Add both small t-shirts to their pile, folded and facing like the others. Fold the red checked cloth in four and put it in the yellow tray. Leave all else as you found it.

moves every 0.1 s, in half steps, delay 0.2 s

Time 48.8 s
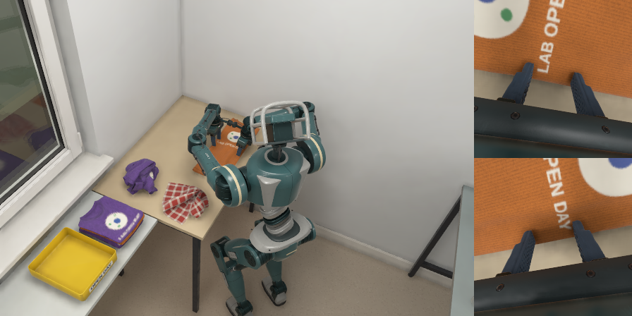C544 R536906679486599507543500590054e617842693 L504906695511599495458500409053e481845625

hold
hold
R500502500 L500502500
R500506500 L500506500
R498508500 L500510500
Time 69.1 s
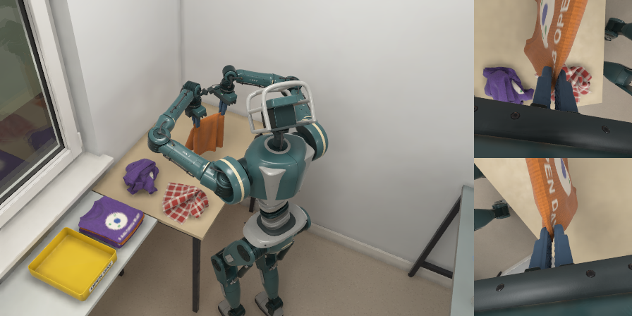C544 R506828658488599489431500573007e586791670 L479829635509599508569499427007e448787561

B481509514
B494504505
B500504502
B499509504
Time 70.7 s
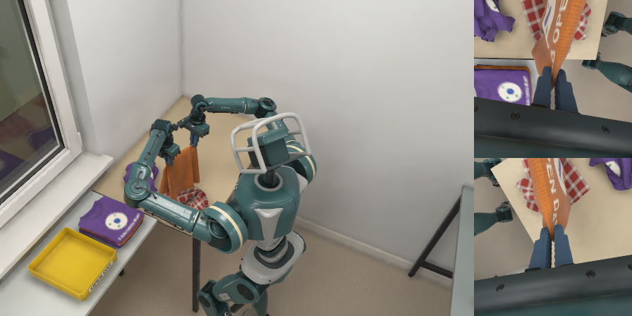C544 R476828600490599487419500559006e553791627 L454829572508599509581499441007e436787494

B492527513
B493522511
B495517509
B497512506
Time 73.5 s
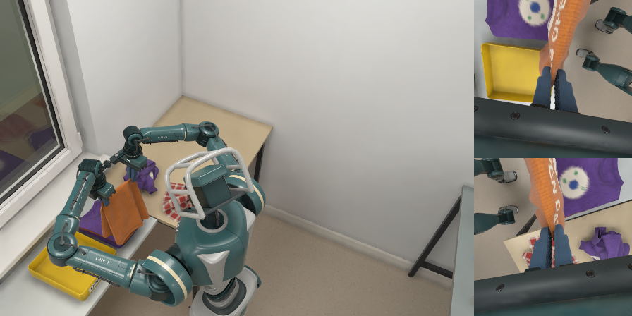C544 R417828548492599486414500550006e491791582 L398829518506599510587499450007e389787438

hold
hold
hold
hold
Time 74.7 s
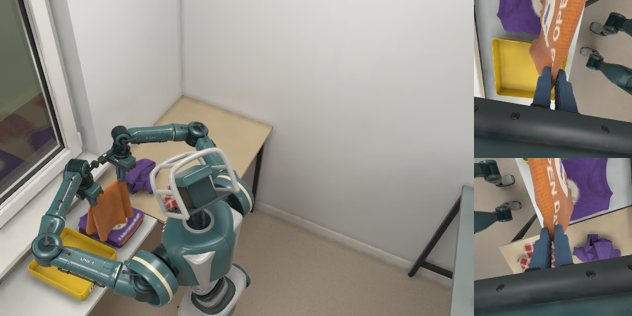C544 R409828547492599486414500550006e482791581 L390829517506599510587499450007e380787437

hold
hold
hold
hold
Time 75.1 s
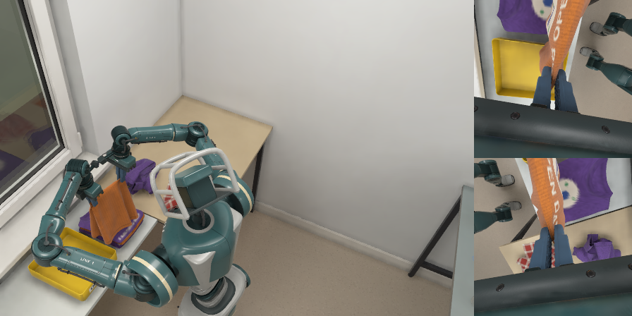C544 R409828547492599486414500550006e482791581 L390829517506599510587499450007e380787437

hold
hold
hold
hold
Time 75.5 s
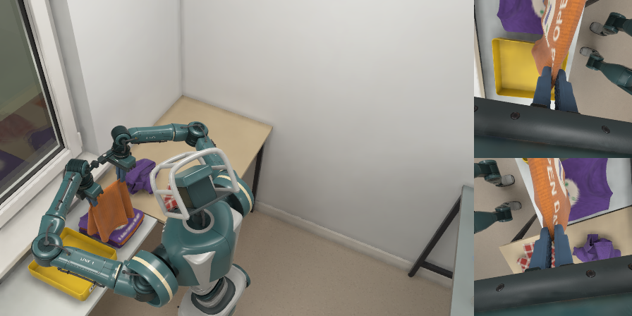C544 R409828547492599486414500550006e482791581 L390829517506599510587499450007e380787437

hold
hold
hold
hold
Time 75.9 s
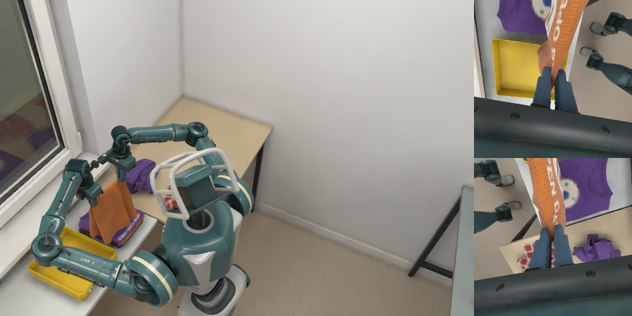C544 R409828547492599486414500550006e482791581 L390829517506599510587499450007e380787437

hold
hold
hold
hold
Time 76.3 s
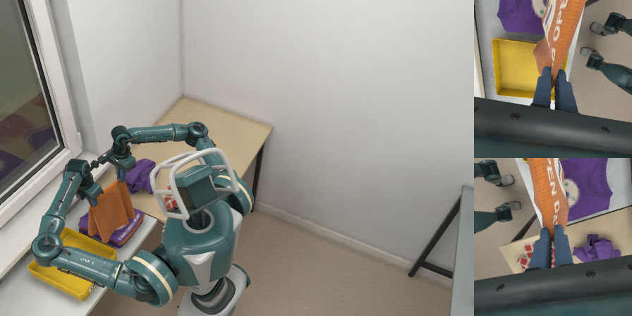C544 R409828547492599486414500550006e482791581 L390829517506599510587499450007e380787437

hold
hold
hold
hold
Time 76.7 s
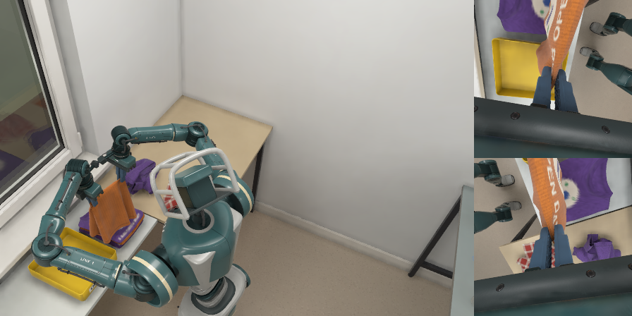C544 R409828547492599486414500550006e482791581 L390829517506599510587499450007e380787437

hold
hold
hold
hold
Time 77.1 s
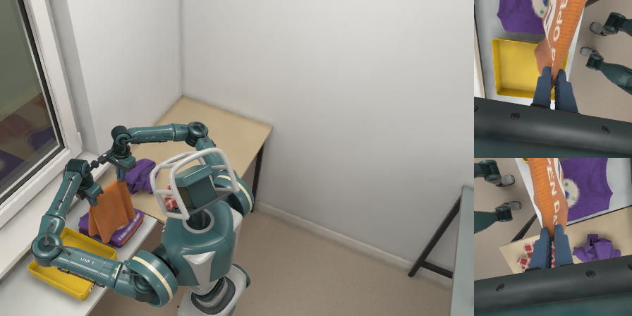C544 R409828547492599486414500550006e482791581 L390829517506599510587499450007e380787437

hold
hold
hold
R482502524502498504500 L486502522502498504500
R463504548505496509500 L469504544505496509500
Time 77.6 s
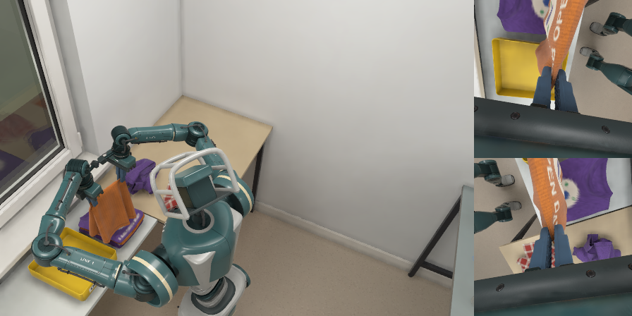C544 R409828547492599486414500550006e482791581 L390829517506599510587499450007e380787437

R458508558506494512500 L463508552506494512500
R459508554506494512500 L462508549506494512500
R459506547507494510500 L464508543506494512500
R459508544509494512500 L464508540506494512500
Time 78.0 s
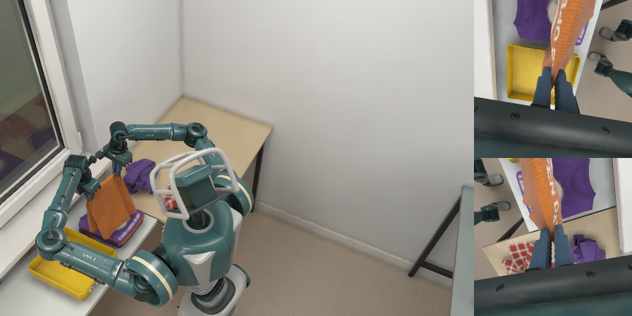C544 R402830557486598489412492547006e481792581 L383830526500599513588507453007e381787443

R461510541507494513500 L464510538507494513500
R461510538506494512500 L464510533507494513500e508496519
R460510532506496512500 L465510529507496513500
R461510528507498513500 L465510526507496513500
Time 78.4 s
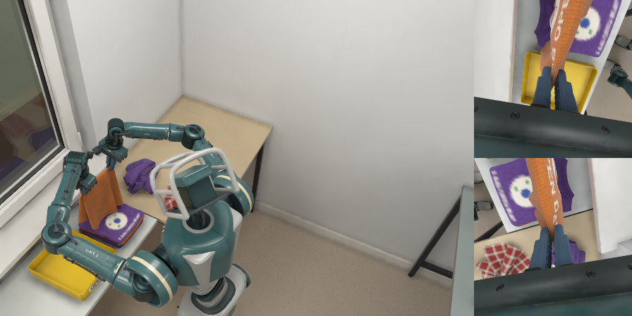C544 R393832566477597493411482543006e479793580 L376832534491598518589516457007e383788449

R462512526507498513500 L465514523507496513500
R463514522507496513500 L466514522507498513500
R464516520507498513500 L467514520507498513500
R467516520507498513500 L468514518507498513500
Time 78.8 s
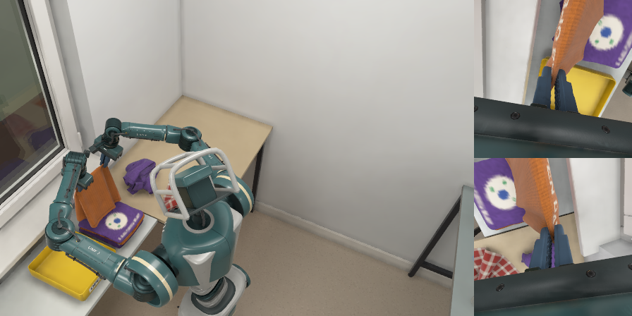C544 R385834571470595496412474540006e476795578 L369834539482596521588526460007e385788452

R467512520506498512500 L468514518506498512500
R467508517506498512500 L467510517504498511500
R465506516505500509500 L465506516505500509500
R464506518504500508500 L465504516504500508500
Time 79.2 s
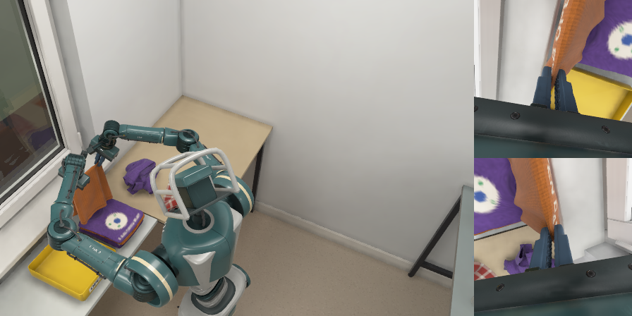C544 R377837576460592501415463537006e474798577 L361838544472592526585536463007e385791454

R467504517504500508500 L466504514504500508500
R469504517504500508500 L468504516504500508500
R476504512502500507490 L475506513504500505500
R481506508502500507500 L483506509504500505500
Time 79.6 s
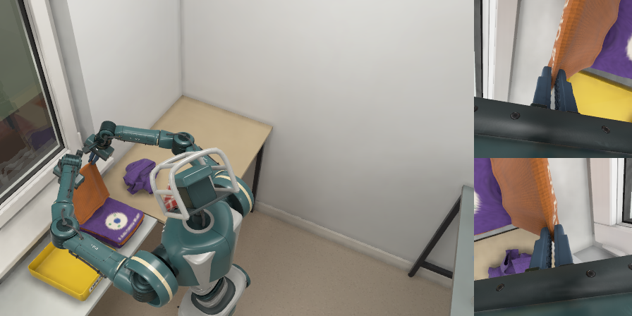C544 R369839580455589503417457536006e469799573 L353839547467590529583542464007e386792457

R491510505 L490510503504500505500e498498496
R500514500 L498514499
R504518498502500501500 L504518498
R507522498 L507524498
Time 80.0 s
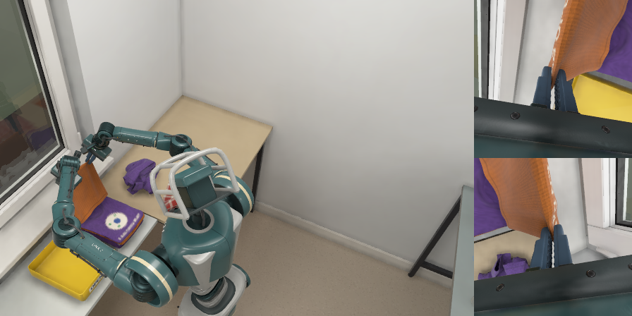C544 R366841581452588504419454535005e467800571 L350841549464588530582546465007e387793459

R510522497 L508524496
R512522494 L512520494
R517520491 L517518491
R523520490 L521520489
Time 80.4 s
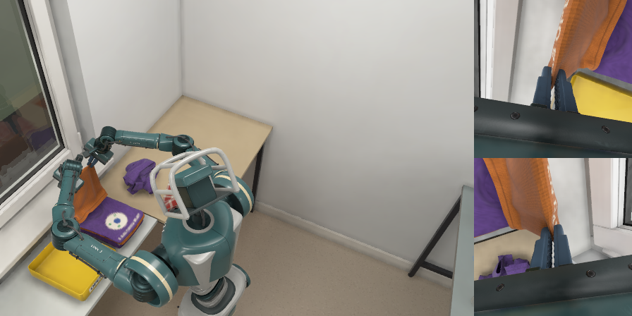C544 R367845580451587505419453535005e469803573 L351845549464588531582546465007e386795458

R527520488 L527520488
R531518486 L531518486
R535518484 L535518484
R535518484 L535518484
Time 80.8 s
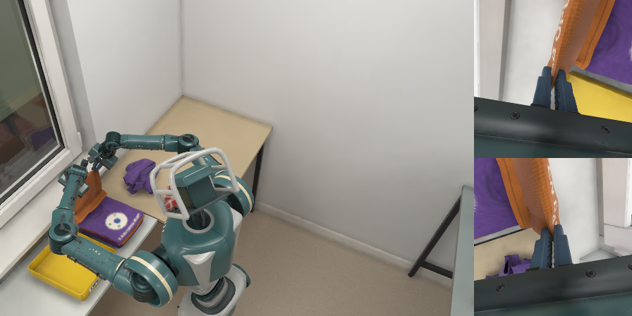C544 R373849578451587505419453535005e474805577 L357850546463588531581546465007e384796455

R521512489 L521512489
L506504495
hold
R500498500
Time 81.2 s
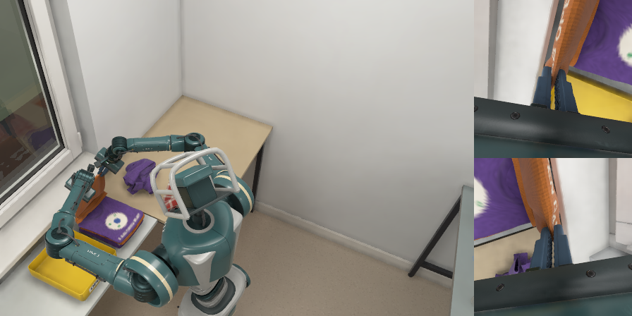C544 R378852575451587505419453535005e480806581 L363852543463588531581546465007e383797451

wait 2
L502498501
hold
R502498501
hold
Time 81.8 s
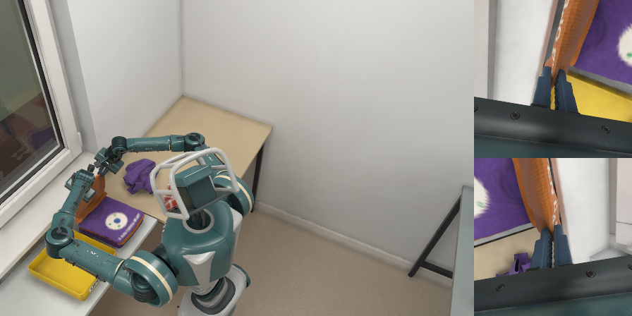C544 R378852575452587505419453535005e480806581 L363852543464588531582546465007e383797451

hold
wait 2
R516512492 L516510492
R532522484 L534522486e496498489
R542528482 L542528482
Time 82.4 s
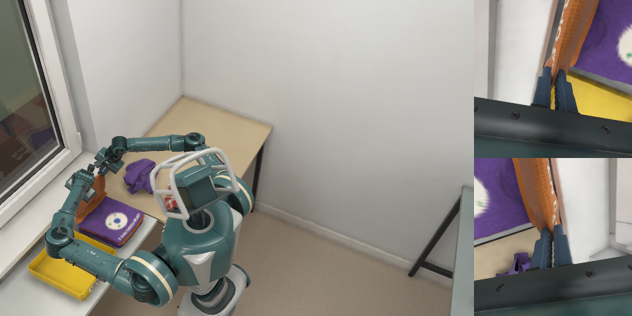C544 R379852575452587505419453535005e480806581 L363852543464588531582546465007e383797451

R539526482 L539526482
R537530481 L537530481
R537530481 L536528482
R538530484499500502500 L536528482
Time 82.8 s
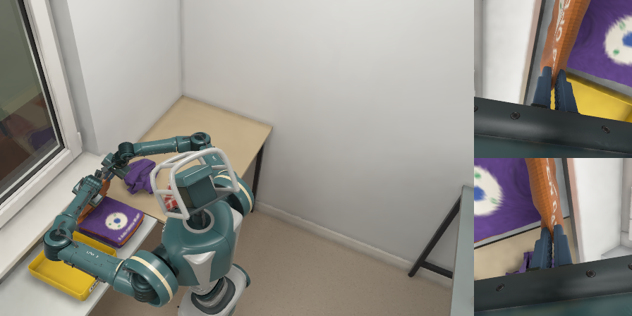C544 R386857572451587506419453535005e487808585 L371858540463588531581546465007e382797449

R538530484 L536530482499500502500
R536532482 L535534484
R536532482 L537534485e500508503
R535534484 L535534484
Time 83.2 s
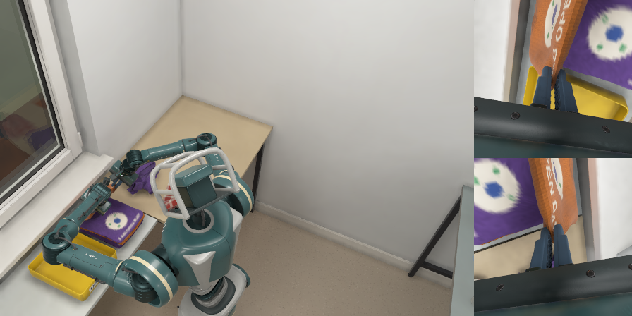C544 R394864568451587505420452535005e494811588 L379864536463588530581546465007e381800447

R535536484 L535534484502500501500
R535538484 L535536484
R532534484502498501500e524510505 L534536486
R531534486e524508505 L531534486
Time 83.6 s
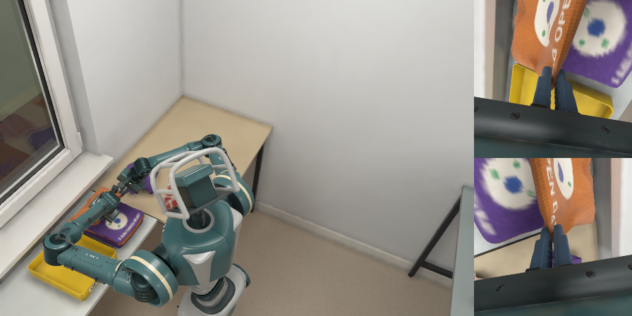C544 R401870565451587505420452535005e499814589 L385870533463588531581547465007e381803448

R531530486500500503500 L528532486500500503500
R528530486 L528530486
R525528487 L530528488
R524526488 L526526490
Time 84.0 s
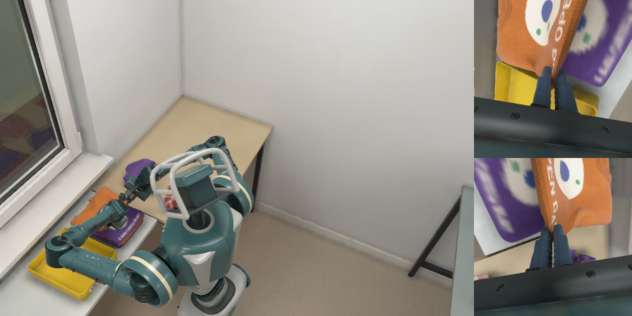C544 R408878562450586506420451535005e504817590 L392878530462587531581547465007e381807449

R526526490502500501500 L524526488502500501500
R524524488 L521524489500500503500e504510508
R521522489 L520522490
R519518492 L519520492
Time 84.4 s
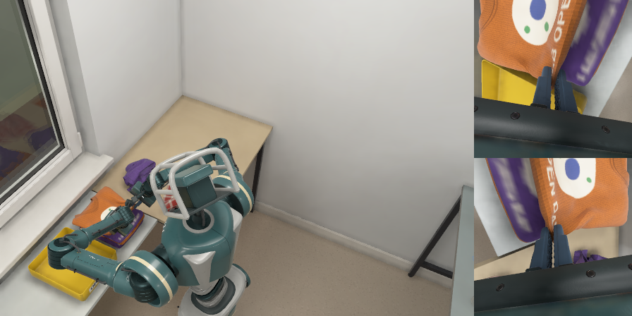C544 R414884559449586506420450535005e508820590 L399885527461587532580549465007e382811450

R519518492 L519518492
R516514492 L516514492
R513512493 L513512493
R508508496 L508508496
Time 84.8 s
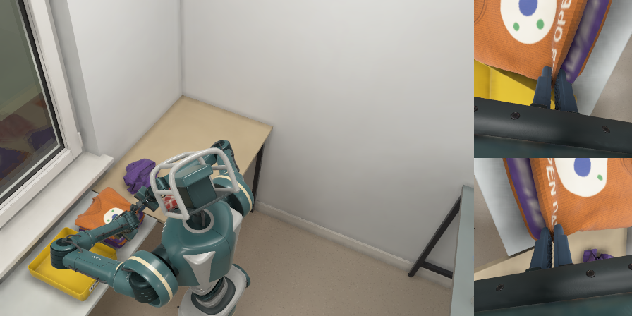C544 R418888557449586507421450535005e511822590 L402889525460586531580549465007e383814451

hold
hold
hold
hold
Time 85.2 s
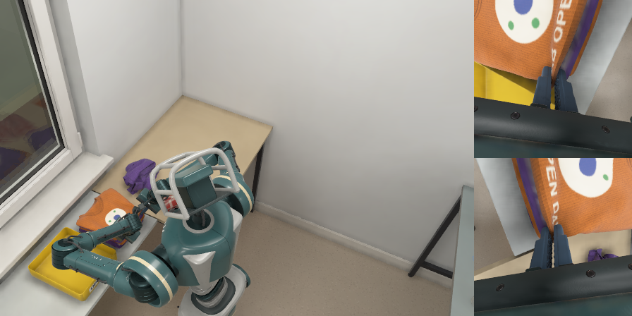C544 R421891556449586507421450535005e512823590 L405891524460586532580549465007e384815452

hold
R500502500
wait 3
R501502498500500500517 L500500500500500500515
hold
R500500500
hold
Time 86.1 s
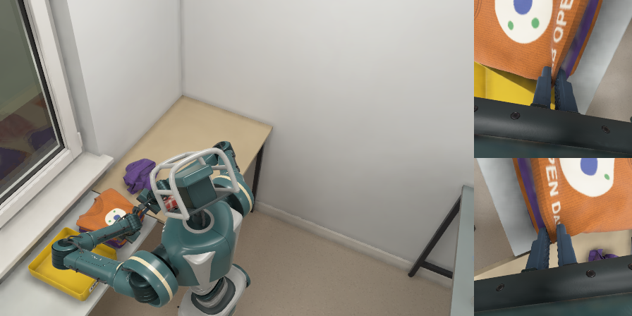C544 R421891556449586506421450535017e512823590 L405891524460586532580549465013e384815452

L500500500
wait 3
R508492496500500500503 L508494496
R518486493500500500504 L515486491500500500504
R519480495 L516480489
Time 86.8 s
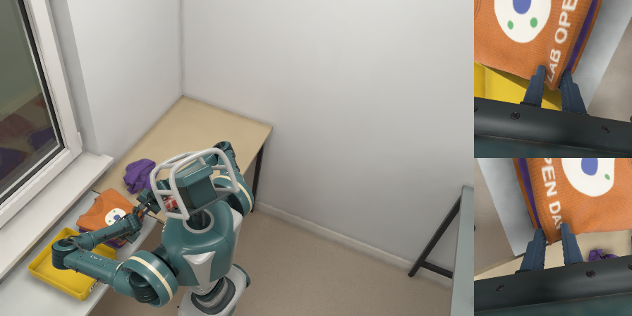C544 R421891556449586506421450535022e512823590 L405891524460586532580549465022e384815452

R515478497 L513478490500500500505
R510476500 L509474492
R506474502498500499504 L502472494
R505470506496502495500e504476505 L499470494499500494500
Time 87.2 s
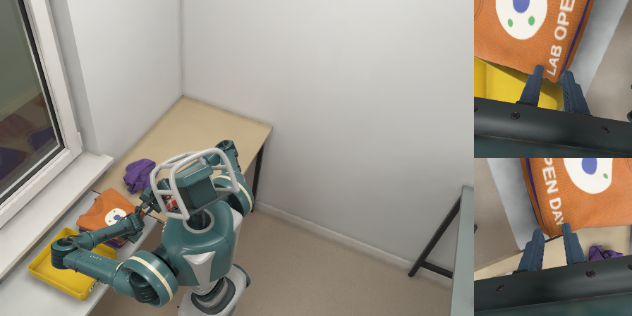C544 R424887555449586507421450535026e515822590 L408887522460586532580549465028e383813451

R505466514495504491500e501470506 L498466493496500489503
R504462518495504491500e504470505 L492462491496500489500
R503460525495504491503 L490460490495500491500
R501456531493504490500 L487456487495498491500
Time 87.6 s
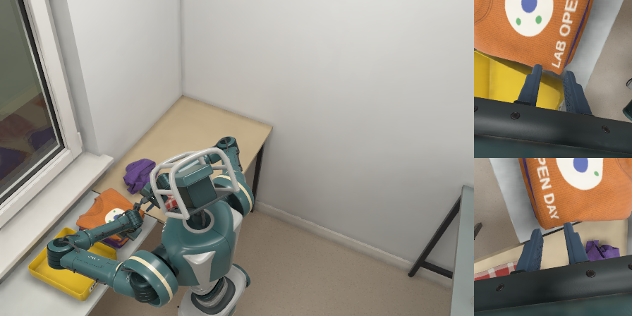C544 R426881556451587506420452536030e516817591 L408881521463587531581547465031e382809449

R500456533493504490500 L486456489496500489500
R500472520 L489472494498500493500
L497490498498500499503
L500500500
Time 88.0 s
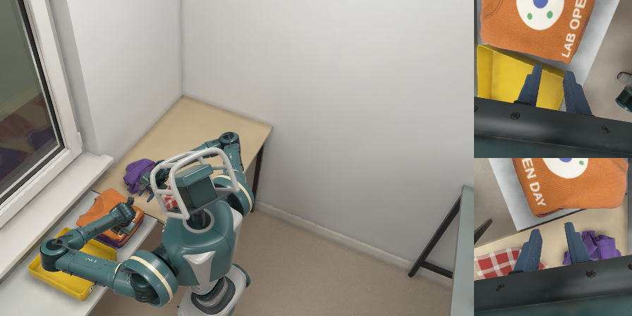C544 R426871563458591502418461541033e517811592 L405871518470591527585538463031e379803443

L500500500500500500500
hold
hold
hold
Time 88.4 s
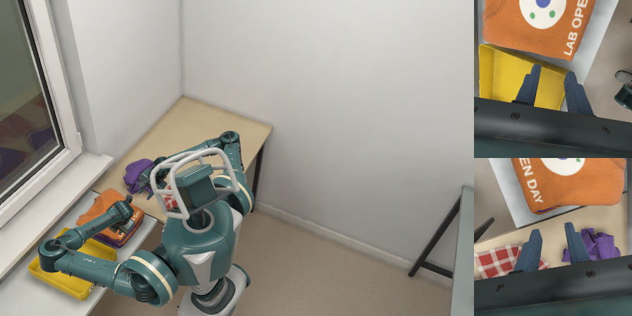C544 R426870563459591502417462542033e518811592 L405870518471592527585538463034e379803442

hold
hold
L500502500
L498502499
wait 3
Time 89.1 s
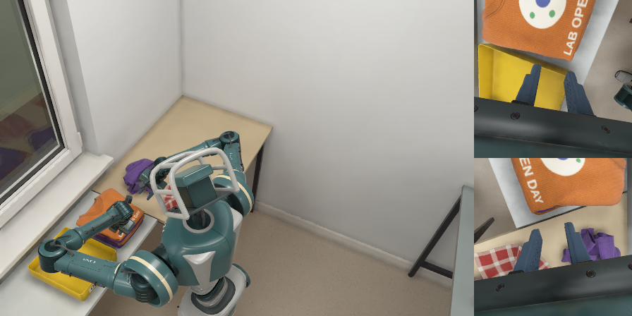C544 R426870563459591502417462542033e518811592 L405870518471592527585537463034e379803442

R475510529499500494506 L459510504496500495503
R450520558498500486511 L418520508495500491505e490502470
R442524566498500483500 L404526510494500488500e492504471
R445524561498500486505 L413526509495502486500e496512479
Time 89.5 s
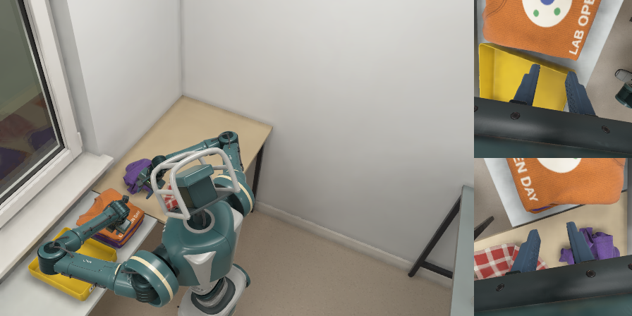C544 R423871567462592502416465542043e516811592 L399871518473593525586535463039e379803441

R452524556500500487500 L424524507495502486500e497512488
R453524547501500486506e435506483 L430524509494500488505e502514501
R455526539499500484500e431504478 L439526511494500488500
R458528531498502486500 L450526512496500489500
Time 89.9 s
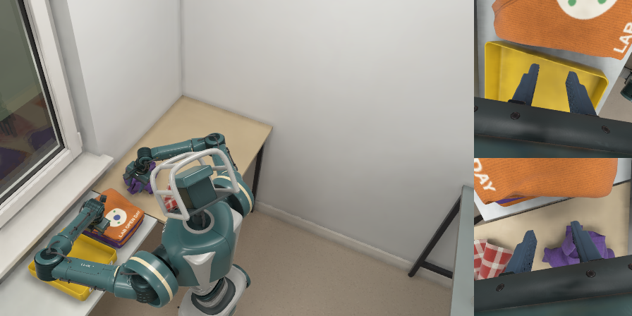C544 R411877580473596500413475542053e502813590 L381877520483596521589524460043e378805436

R463534525499502492500 L459530514495500494500
R464536520501500496500 L465530516498500496500
R465540519 L469534514
R468542516500500497500 L470534512498500499500
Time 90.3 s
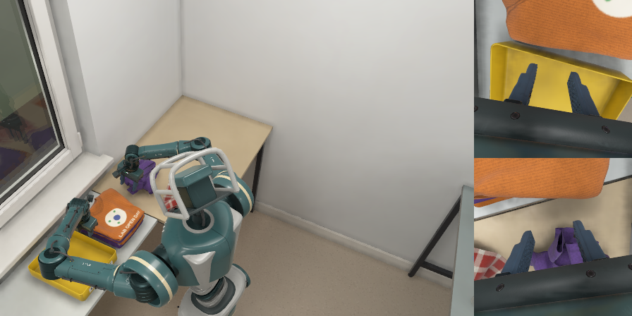C544 R403882585481598499411484543055e488815585 L371882522490598518590517460044e379809440

R475536513 L477530510498500499500
R480528510 L483524509
R489518504500500500500 L491514505500500500500
R493508500 L498508503
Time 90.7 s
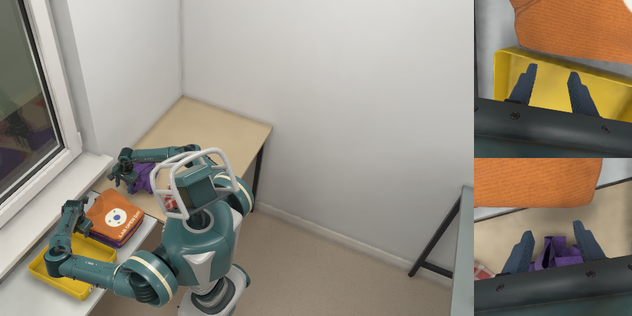C544 R396892589483599498411486543055e478819578 L365890525492598517590514459044e381814444

R495502496 L502504504
R496502492 L502502507
R494502488 L503502510
R494500485 L504502511
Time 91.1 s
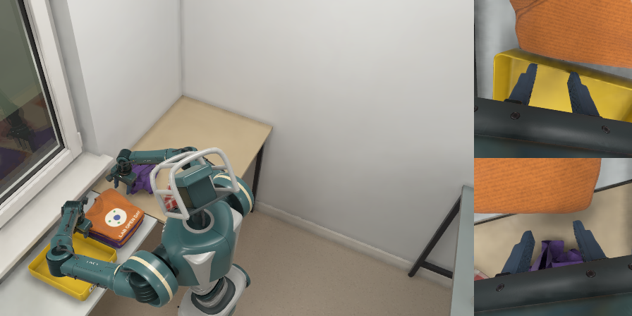C544 R394894589483599498411486543055e475821576 L364892526492598517590514459044e382816446

R492500481 L506502512
R490500480 L507502513
R488500476 L508500516
R488500476 L507500518
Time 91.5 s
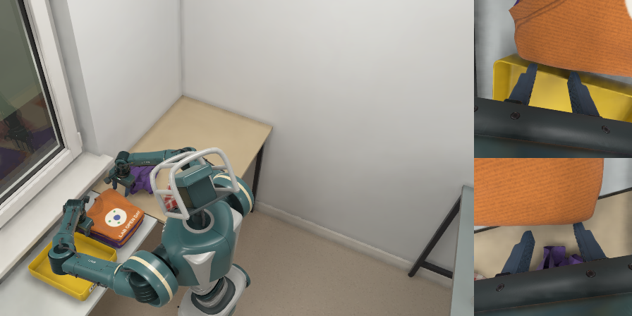C544 R393894586483599498411486543055e475821575 L365892529492598517590514459044e382817448

R486500472 L508500519
R488500473 L509502517
R492500484 L504500511
hold
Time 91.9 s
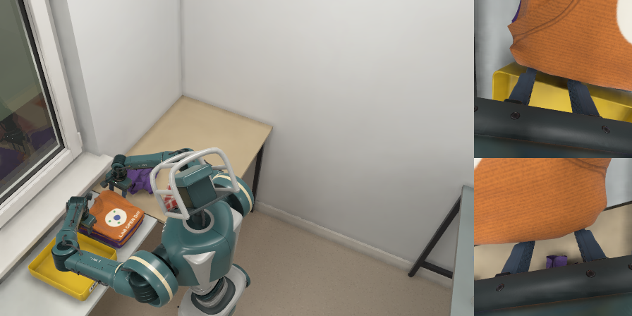C544 R390894579484599498411486543055e472821573 L367892533492598517590514459044e384817452

hold
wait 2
R504500505 L496500489
R507498513 L491498478
R511496521 L488496476e489490479
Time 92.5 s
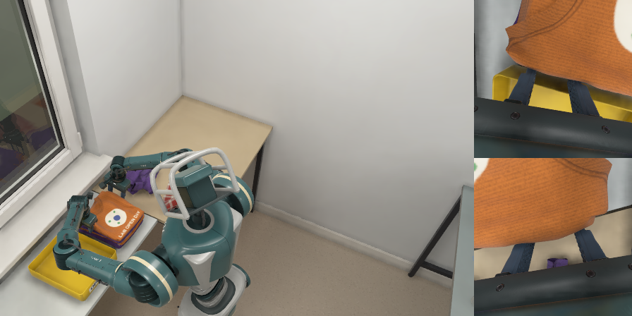C544 R390894578484599498411486543055e472821573 L367892534492598517590514459044e385817453

R513492523 L490492480e490488480
R513492523 L495490484e492490481
R513488523500500500505 L498490486
R515482524503500502500 L502484491
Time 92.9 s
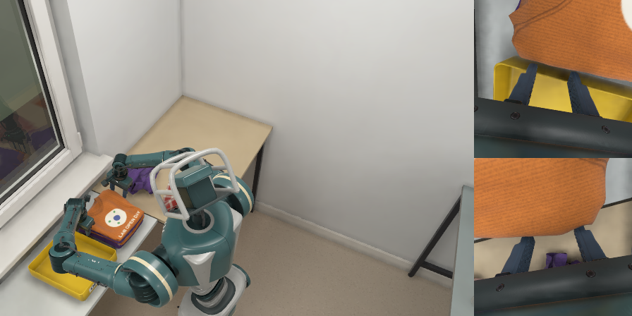C544 R392893582484599498411486543055e474821575 L365892529492598517590515459044e382816449

R516476525505500506510 L509474495
R520462526507500508500 L520456493502502501500
R522448527507500508507 L530444488
R521442529508500509500 L535438484502500501500
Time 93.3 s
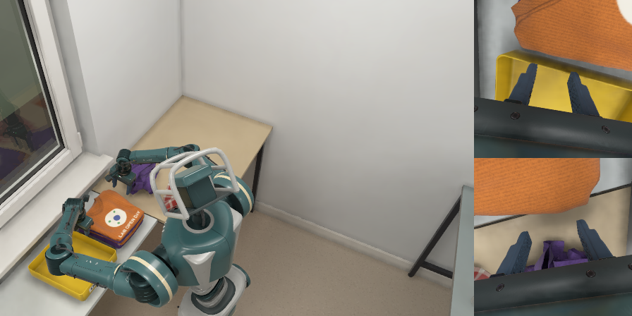C544 R394890586482598499411484542064e478819578 L365889527492598517590515459044e381813446

R521444531508502509500 L541440483e491460478
R522452537507502508500 L543448483499500502500
R521460544507500508500 L545458484
R522466550507500508500 L550462488
